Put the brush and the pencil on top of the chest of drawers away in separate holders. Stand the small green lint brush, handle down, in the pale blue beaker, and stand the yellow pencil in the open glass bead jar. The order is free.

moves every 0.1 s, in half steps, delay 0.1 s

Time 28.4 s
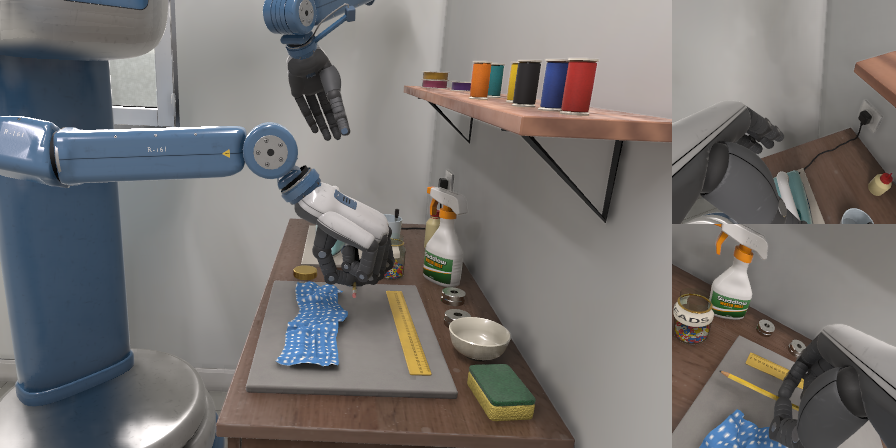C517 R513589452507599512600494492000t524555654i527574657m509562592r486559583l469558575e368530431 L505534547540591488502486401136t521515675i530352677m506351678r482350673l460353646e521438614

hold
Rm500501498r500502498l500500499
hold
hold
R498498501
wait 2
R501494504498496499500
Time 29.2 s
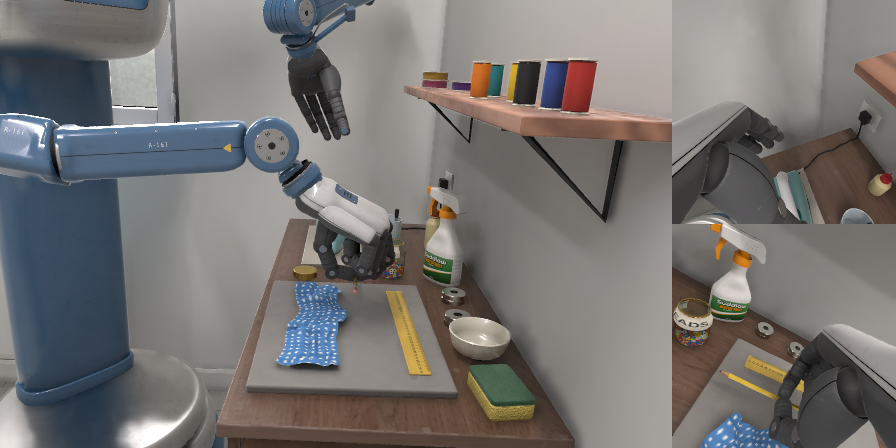C517 R513588452506599512600494492000t525555655i527574657m509564589r486561579l468559573e369530430 L505534547540591488502486401136t521515675i530352677m506351678r482350673l460353646e521438614

R503488510495494495500
R507478519491490490500
R507470525488484487500
R510462530483478482500
R512458534480476479500
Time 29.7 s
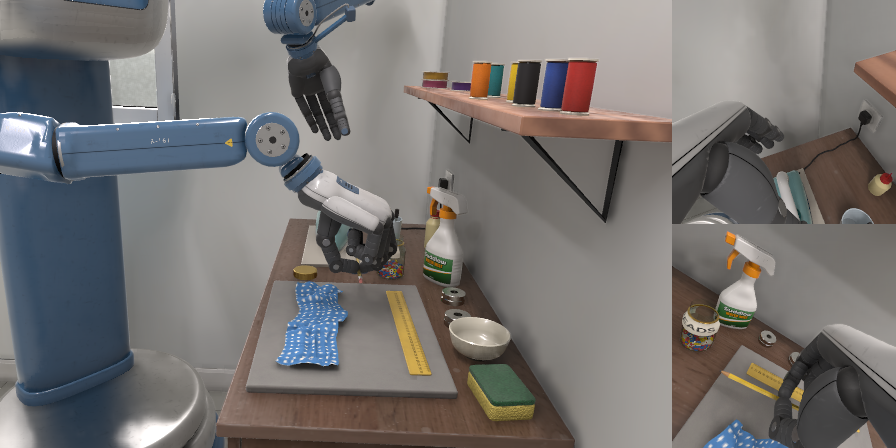C517 R515584456513599506599487502000t525555655i527574657m509564589r486561579l468559573e368529429 L505534547540591488502486401136t521515675i530352677m506351678r482350673l460353646e521438614

R510456537482476478500
R508456535482474478500
R507458531480474479500e499486475
R505458532479474477500
R504458530479474477500
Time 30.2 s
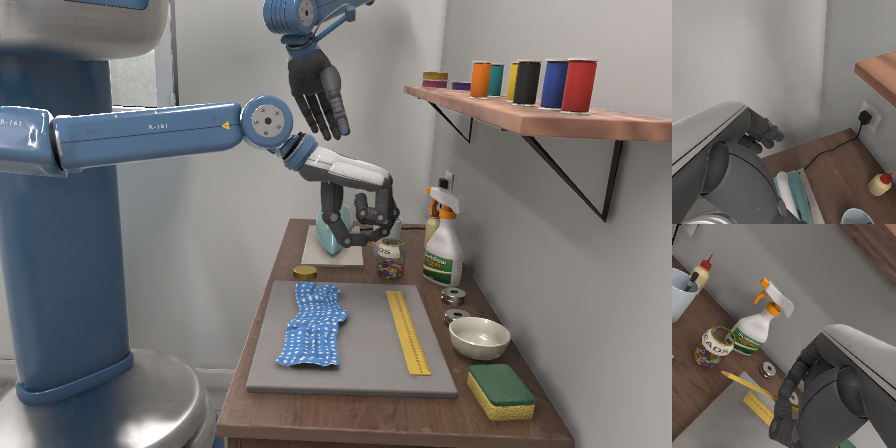C517 R519573464531595492592472527000t525555655i527574657m509564589r486561579l468559573e367528425 L505534547540591488502486401136t521515675i530352677m506351678r482350673l460353646e521438614

R502460529482474478500
R499462527482474478500
R499464527482476478500
R499464527480476479500
R499466527480474479500
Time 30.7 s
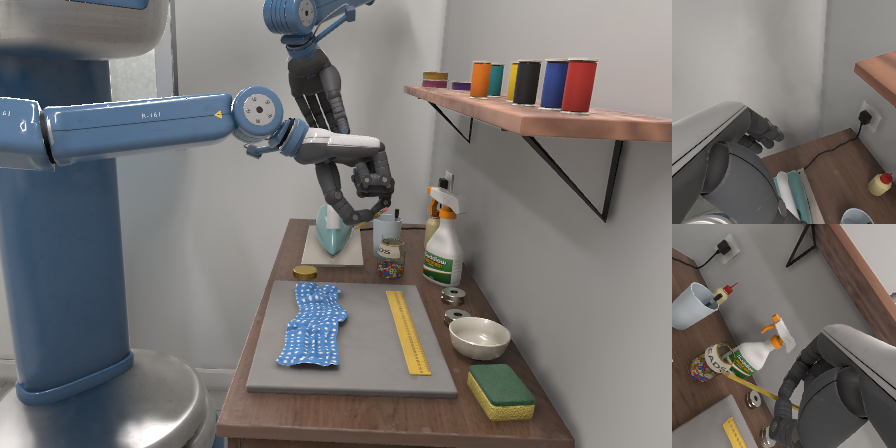C517 R521563471552584485577462552000t525555655i527574657m509564589r486561579l468559573e366525419 L505534547540591488502486401136t521515675i530352677m506351678r482350673l460353646e521438614

R499468525479474477500
R499470525479474477500
R499472525480474479500
R501476525480474479500
R503478524480474479500
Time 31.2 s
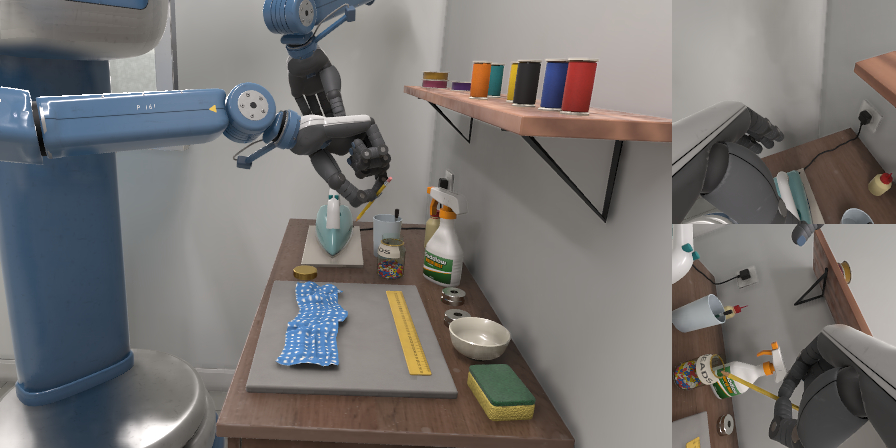C517 R522555478570569483555462574000t525555655i527574657m509564589r486561579l468559573e367519412 L505534547540591488502486401136t521515675i530352677m506351678r482350673l460353646e521438614

R503480526480474479500
R505482526480474479500
R507484525478476479500
R509488526478476479500
R512488530478474481500
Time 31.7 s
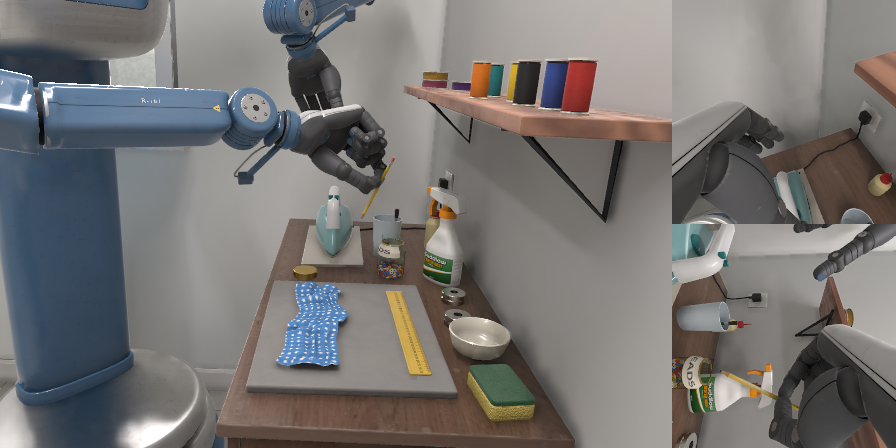C517 R525550484585551488531470590000t525555654i527574657m509564589r486561579l468559573e373512406 L505534547540591488502486401136t521515675i530352677m506351678r482350673l460353646e521438614

R516492529478474481500
R518494528478474481500
R519500530478474479500
R521500530480474479500
R521504530481478483500
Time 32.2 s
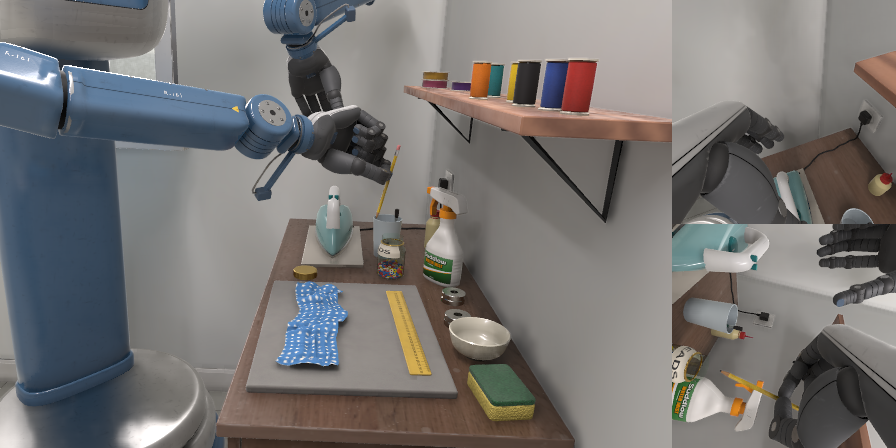C517 R530548492594535498508484598000t525555654i527574657m509564589r486561579l468559573e382504403 L505534547540591488502486401136t521515675i530352677m506351678r482350673l460353646e521438614

R519504524484482486500
R514502519489486491500
R507500510493490496500
R504496505
hold
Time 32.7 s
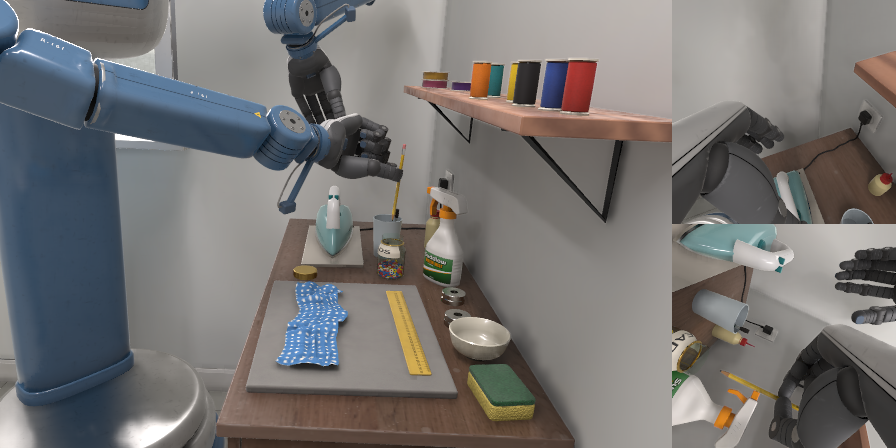C517 R535549498597524509492497600000t525555654i527574657m509564589r486561579l468559573e392498405 L505534547540591488502486401136t521515675i530352677m506351678r482350673l460353646e521438614

R496500501500500500500
hold
hold
R498504501
R499516502
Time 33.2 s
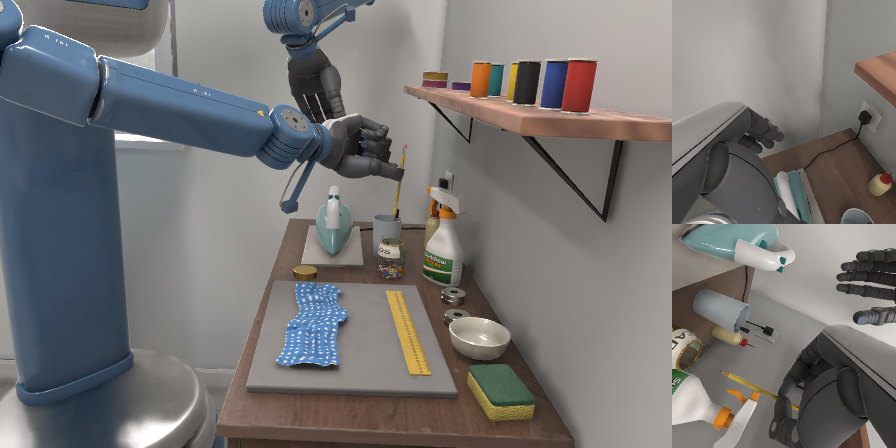C517 R535549498597524509492497600000t525555654i527574657m509564589r486561579l468559573e392498405 L505534547540591488502486401136t521515675i530352677m506351678r482350673l460353646e521438614

R497534503
R495550504502500501500
R496564501
R497570503
R498568501
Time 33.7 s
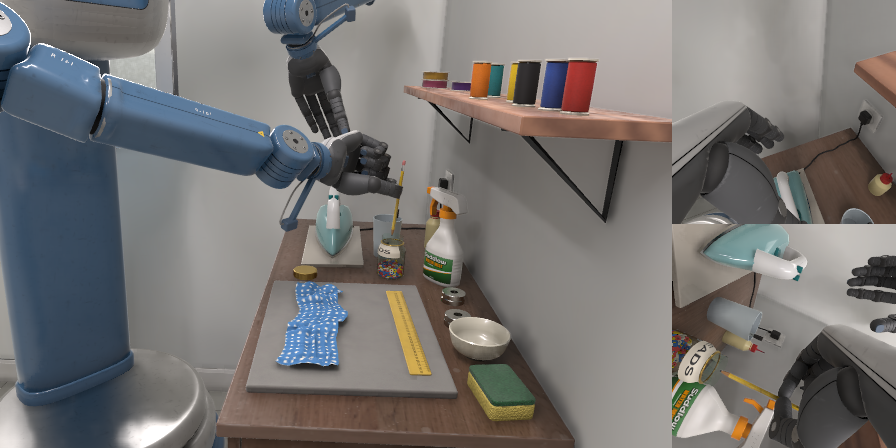C517 R535561499596525509491496600000t525555654i527574657m509564589r486561579l468559573e391505412 L505534547540591488502486401136t521515675i530352677m506351678r482350673l460353646e521438614

R496560499
R498544499
R496532501
R498520499
R496512499t501505498i501496498
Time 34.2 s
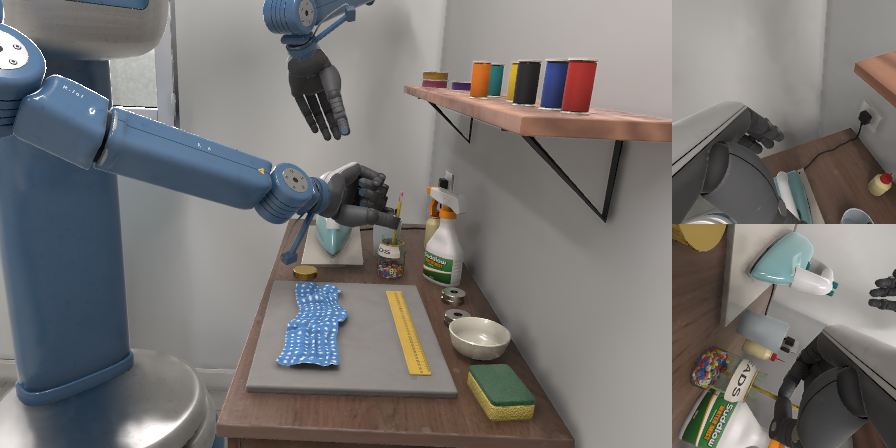C517 R535573499597524509491496600000t525555654i527574657m509564589r486561579l468559573e390510417 L505534547540591488502486401136t521515675i530352677m506351678r482350673l460353646e521438614

Rt500502499i500499499
Rt500499500i500501500
R498498501
Rt500499500i500501500
Rt500498500i500501500
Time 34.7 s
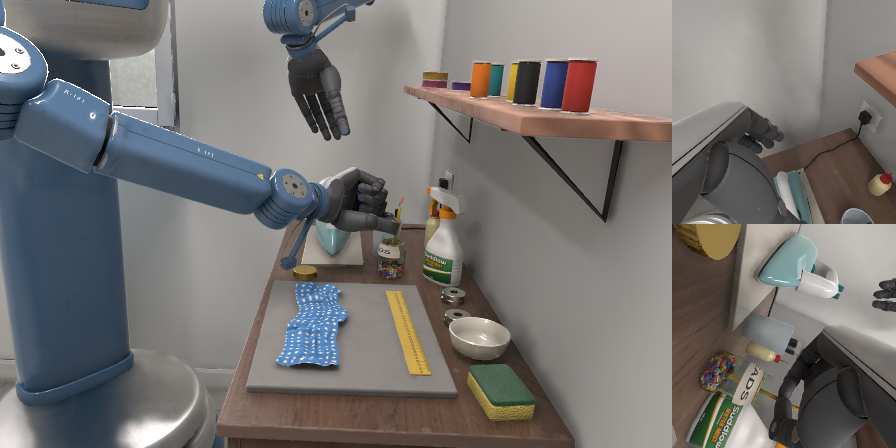C517 R535575499596525509492496600000t524554655i527575657m509564589r486561579l468559573e390511418 L505534547540591488502486401136t521515675i530352677m506351678r482350673l460353646e521438614

Rt500496500i499504500m500500501r500500501l500500501
Rt500493500i499509500m500499507r500496504l500500504
Rt500491500i498511500m500497510r500497509l501497507
Rm499499510r500499506l501498504
Rt500497500i499504499m499500508r500500504l502497505
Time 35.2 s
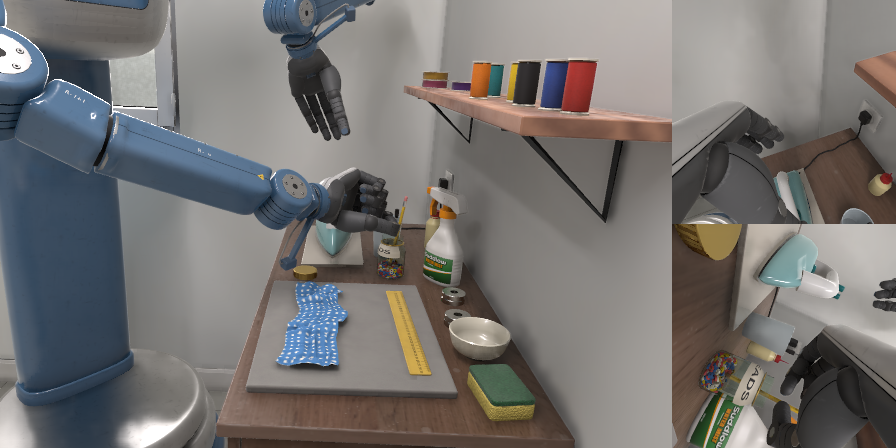C517 R535576499596525509492496600004t524547655i526584657m509562595r486557584l468558577e390511418 L505534547540591488502486401136t521515675i530352677m506351678r482350673l460353646e521438614

Rt500501500m500500506r500500503l501498504
Rm500500503
Rm500500503r500500503l501500503
Rr500500503
Rr500500503l500501502
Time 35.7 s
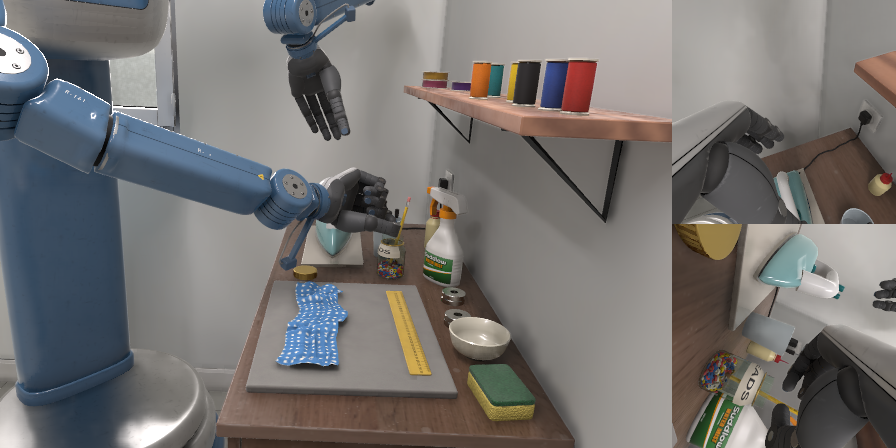C517 R535576499596525509492496600008t524545655i525588656m509561604r486557590l470555583e390511418 L505534547540591488502486401136t521515675i530352677m506351678r482350673l460353646e521438614

hold
hold
R492494500
R485490498
R472484497
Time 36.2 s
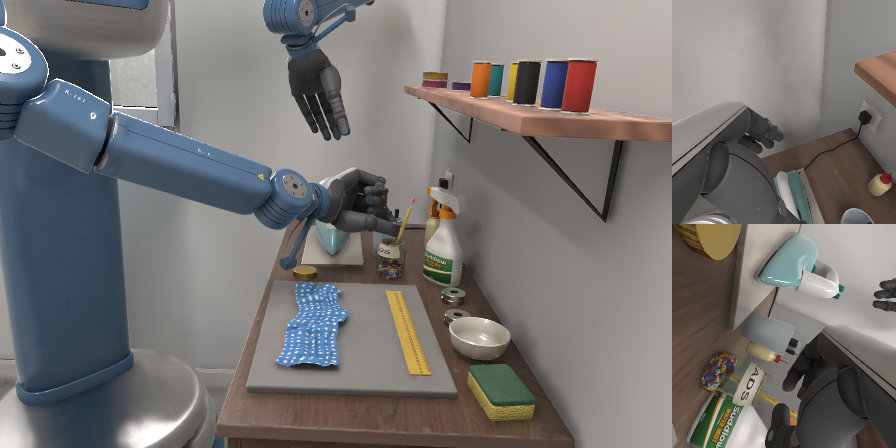C517 R534575499596525509492496600008t524545655i525588656m509561605r486557593l469556585e389511417 L505534547540591488502486401136t521515675i530352677m506351678r482350673l460353646e521438614

R459478495
R443468495
R430458494t500498500i500502500
R420450495t500494500i499505500
R418448496t500491500i499508500
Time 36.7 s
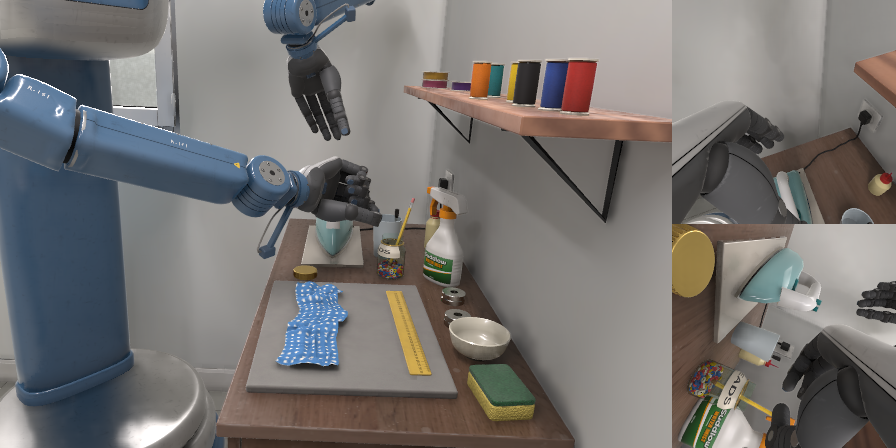C517 R521568498596525509492497600010t524544655i525589656m509561606r486557593l469556585e377510406 L505534547540591488502486401136t521515675i530352677m506351678r482350673l460353646e521438614

R424454496t499490500i499510500
R435462497t499491502i499509502
R454472498t499494502i499506502
R469480500
R484490500
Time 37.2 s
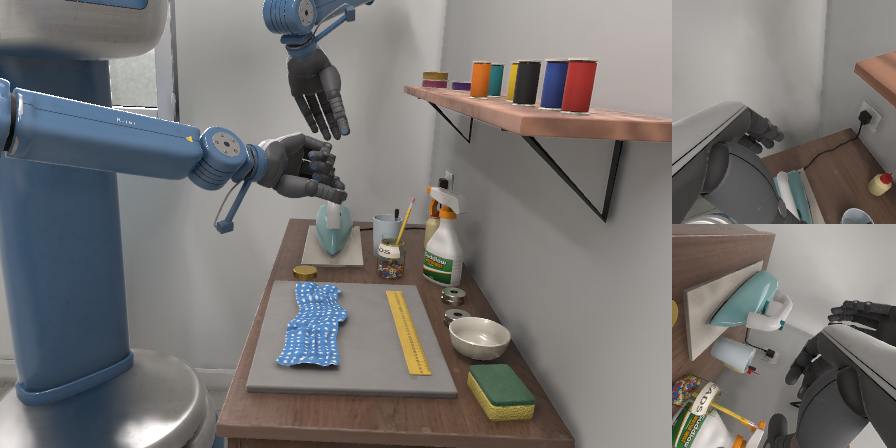C517 R506558497596525509492496600029t523531656i523602658m509561606r486557593l469556585e366508398 L505534547540591488502486401136t521515675i530352677m506351678r482350673l460353646e521438615

hold
hold
hold
hold
hold
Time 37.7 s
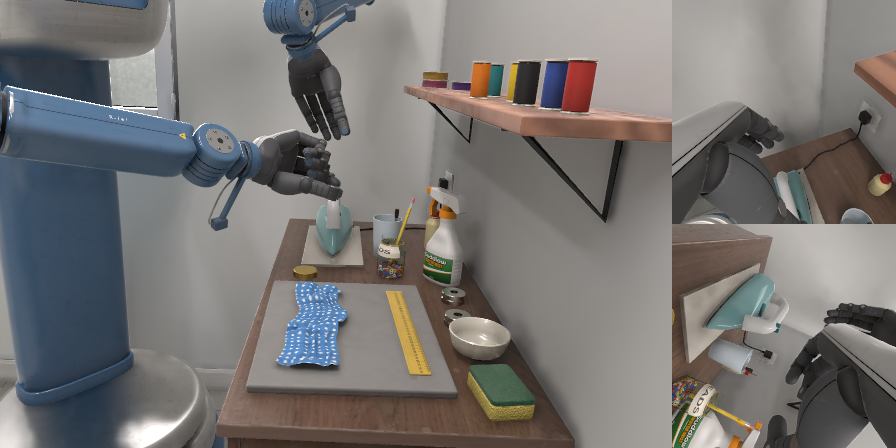C517 R505558497596525509492496600030t523531656i523602658m509561606r486557593l469556585e365508398 L505534547540591488502486401136t521515675i530352677m506351678r482350673l460353646e521438614

hold
hold
hold
hold
hold
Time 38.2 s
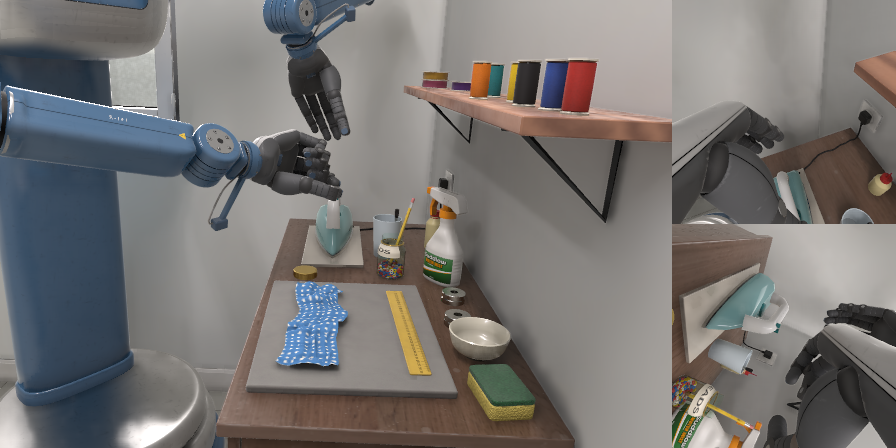C517 R505558497596525509492496600030t523531656i523602658m509561606r486557593l469556585e365508398 L505534547540591488502486401136t521515675i530352677m506351678r482350673l460353646e521438614

hold
hold
hold
hold
hold
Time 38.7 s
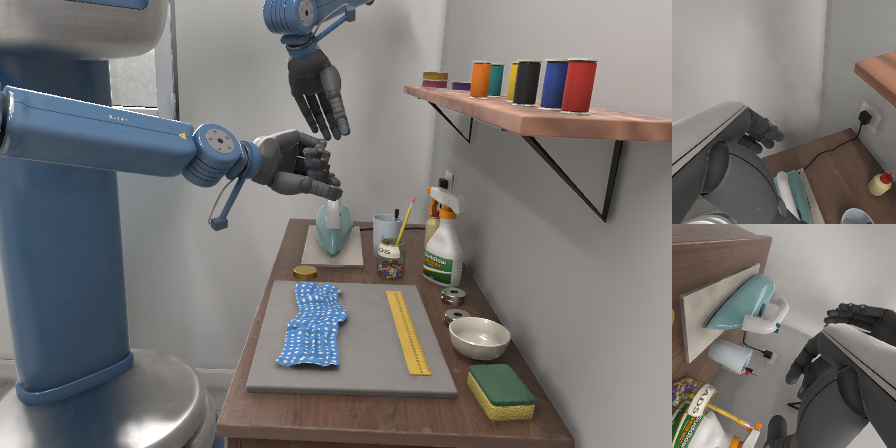C517 R505558497596525509492496600030t523531656i523602658m509561606r486557593l469556585e365508398 L505534547540591488502486401136t521515675i530352677m506351678r482350673l460353646e521438614

hold
hold
hold
hold
hold
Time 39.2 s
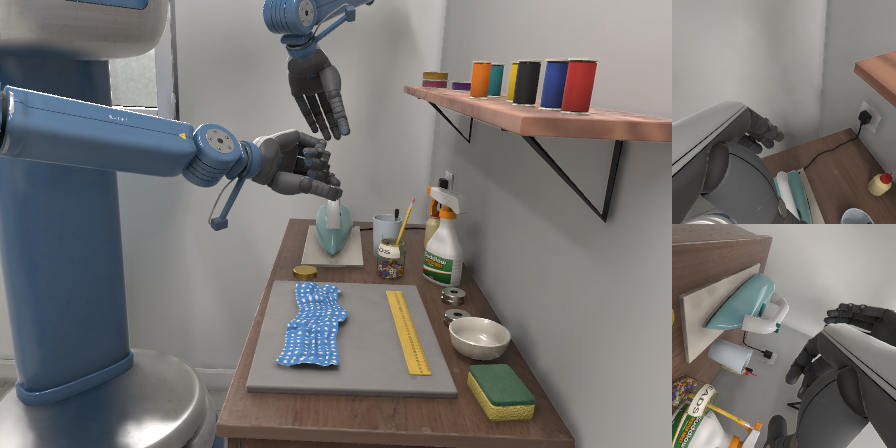C517 R505558497596525509492496600030t523531656i523602658m509561606r486557593l469556585e365508398 L505534547540591488502486401136t521515675i530352677m506351678r482350673l460353646e521438614

done
